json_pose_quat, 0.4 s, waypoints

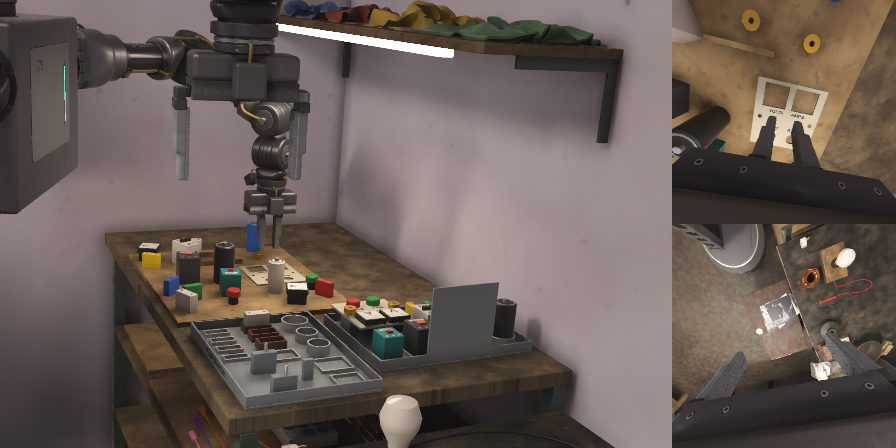R 461 -476 448, 0 0 -100, 97 26 0, 110. L 475 515 83, 0 -1 -100, 93 37 0, 23. Camera 514 -1391 628, 6 97 -25, 100 -4 7
{"right": {"position": [0.461, -0.476, 0.448], "rotation": [0.002, 0.608, 0.794, 0.001], "gripper": 0.110}, "left": {"position": [0.475, 0.515, 0.083], "rotation": [0.003, 0.561, 0.828, -0.002], "gripper": 0.023}}

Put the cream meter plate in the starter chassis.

{"right": {"position": [0.461, -0.477, 0.448]}, "left": {"position": [0.475, 0.532, 0.069], "rotation": [0.002, 0.561, 0.828, 0.001]}}
